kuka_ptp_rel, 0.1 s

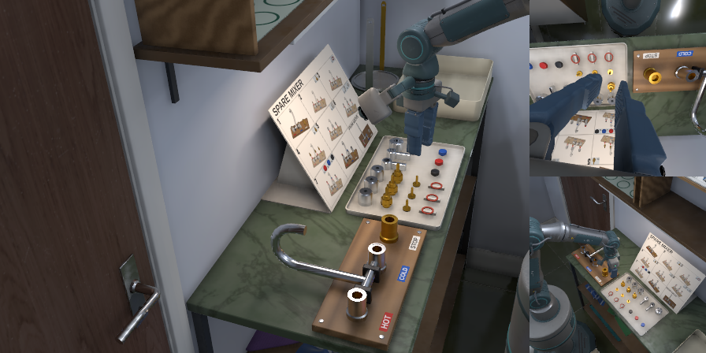R joints -13 6 117 0 58 2, 439 97 197, -1 0 -100, -19 98 0, 26. Torso joints 142. Base. Camera -363 1015 924, 70 -45 -55, -58 -81 -8

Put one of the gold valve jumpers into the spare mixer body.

PTP_REL {A1 0.13, A2 2.01, A3 1.17, A4 -0.25, A5 -3.49, A6 -3.40}
GRIP(17.4)
